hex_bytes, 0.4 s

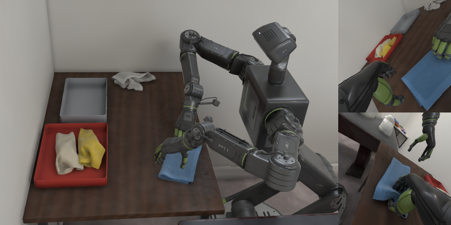R 139 1118 1424, -4 99 -10, -23 -11 -97, 36, tips 16 27 123, 20 77 125, 4 80 124, -13 82 122, -27 82 111. L 70 1032 1206, -1 100 6, 90 3 -43, 64, tips 15 -7 124, 21 -86 125, 4 -86 125, -13 -87 121, -28 -89 109. Base. Camera 1935, 3 56 83, 100 -6 0

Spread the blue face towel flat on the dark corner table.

8028217FA7CB7F77FE9787E572283280484C80D8008198118008068017FD7F9807800800800800800800546800800800800800800800800800800800800800800800800800800
